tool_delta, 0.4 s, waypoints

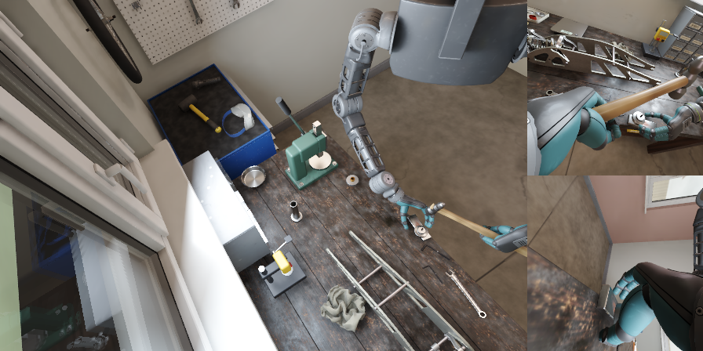R 365 1227 469, 8 65 -76, 100 -7 5, 62, tips 15 8 125, 21 85 125, 4 85 125, -13 86 122. L 519 1083 383, -31 67 67, 67 -34 66, 0, tips 11 -59 111, 20 -40 110, 5 -39 70, -9 -37 63. Base. Camera 1243, -17 83 53, 98 20 0

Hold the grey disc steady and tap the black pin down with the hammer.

R495485504500500500499t500500500i500500500m500500500r500500500 L501500499500501501500t504479484i499507496m501503498r500496499 B500500500
